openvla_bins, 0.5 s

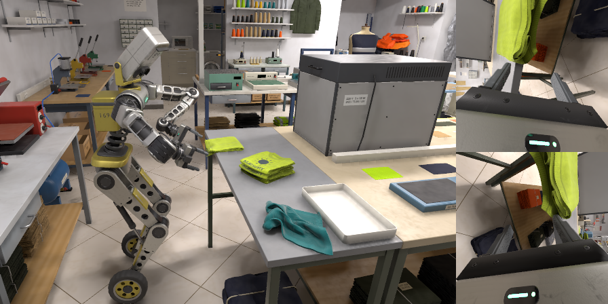R -133 47 1564, 77 30 56, 49 -84 -23, 83. L -172 -48 1707, 87 48 10, -49 84 23, 83. Base. Camera 1457, 2 -93 -38

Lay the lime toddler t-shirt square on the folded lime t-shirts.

131 129 123 149 138 62 199 131 134 128 140 161 72 202 128 128 128
